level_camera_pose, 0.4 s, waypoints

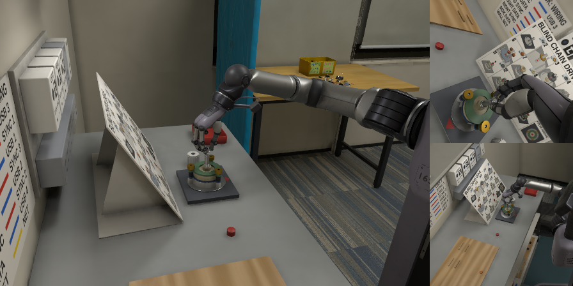R -5 427 854, 0 100 0, -84 0 -54, 10, tips 13 27 104, 20 50 105, 5 50 105, -8 36 47. Base. Camera 546, 2 43 90, 100 -4 0
R499607463500600500416500446010t500500500i500500500m500500500r500500500 B500500500

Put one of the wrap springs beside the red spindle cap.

R499605456500600500419500441000t501510497i499495498m500495498
